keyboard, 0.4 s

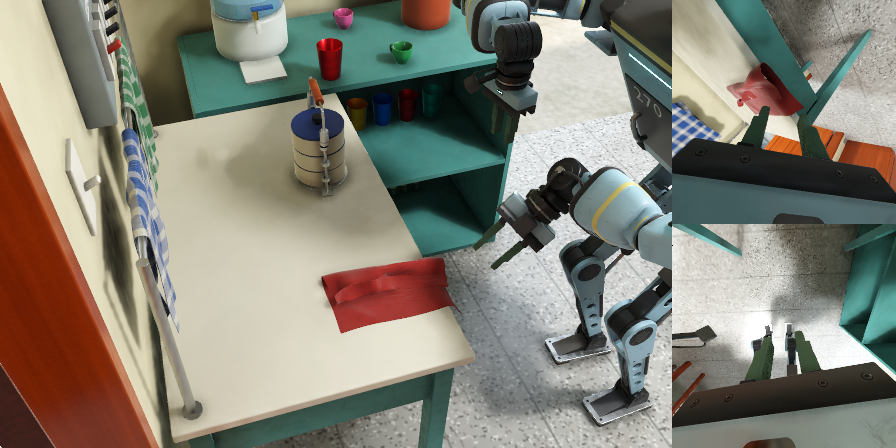R 322 835 1140, 1 100 0, -45 0 89, 30. L 267 954 904, -69 69 -21, 66 48 -58, 40. Base. Camera 1145, -2 69 72, 100 3 0

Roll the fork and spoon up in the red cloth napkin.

L> a3 f8 w9 k13 e11 j2
